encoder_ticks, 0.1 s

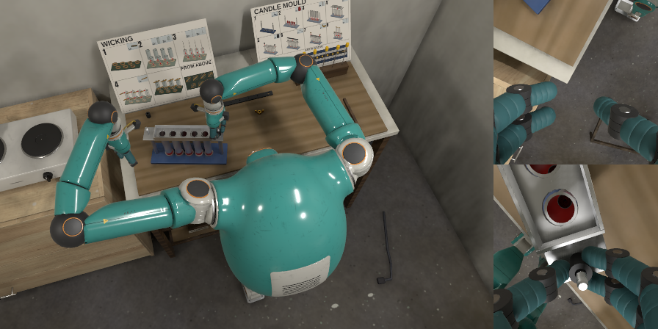R joints 112 20 -68 96 -82 95 -47, 336 112 1041, 4 -1 -100, 85 -53 4, 8, tips 0 -12 146, 12 13 147, -12 13 147. L joints 89 123 -57 126 -59 98 -126, 268 414 1121, 0 0 -100, -91 -42 0, 30, tips 0 23 145, 12 -23 146, -12 -24 146. Torso joints 469. Base. Camera -417 200 2193, 46 -11 -88, -27 -96 -2
3323,2270,1277,3139,1119,3132,1512,8,0,-12,146,12,13,147,-12,13,147,3061,3449,1405,3476,1375,3158,618,30,0,23,145,12,-23,146,-12,-24,146,469,0,0,2048

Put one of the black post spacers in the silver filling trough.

3327,2271,1281,3137,1124,3136,1511,13,0,-16,146,12,17,147,-12,16,146,3038,3316,1428,3394,1318,3170,668,23,0,17,143,12,-18,145,-12,-19,145,469,0,0,2048
